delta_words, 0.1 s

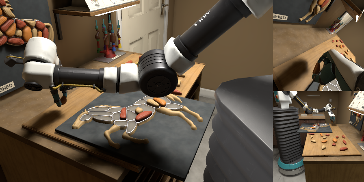R -261 390 677, 1 100 0, 6 0 100, 27, tips 15 18 124, 15 74 125, 6 45 64, -10 41 58, -22 41 53. Base. Camera 471, -1 47 88, 100 1 0

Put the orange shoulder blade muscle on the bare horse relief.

R right 6 up 6 near 4 tipaway 0 close 15t500507499i501492499m500500500r500500500l501500500 B473523499
